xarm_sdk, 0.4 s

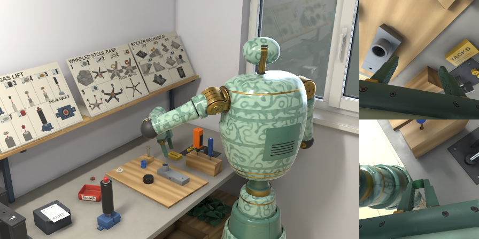R 249 -15 109, -10 52 -85, 98 17 -1, 20. L 375 335 103, -18 -21 -96, 79 -61 -1, 84. Base. Camera -1556 1062 1164, 85 -35 -39, -38 -93 0
right.set_servo_cartesian([249.4, -14.8, 108.6, -179.6, -32.3, 99.8])
right.set_gripper_position(157)
left.set_servo_cartesian([375.1, 335.4, 102.9, -179.6, 16.1, 52.3])
left.set_gripper_position(647)
base.move(0.0, 0.0, 0.0)

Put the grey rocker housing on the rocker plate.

right.set_servo_cartesian([249.3, -14.6, 108.6, -179.6, -32.2, 99.8])
right.set_gripper_position(74)
left.set_servo_cartesian([294.1, 373.5, 86.1, -180.3, 21.0, 28.0])
base.move(0.1, -0.1, 0.0)
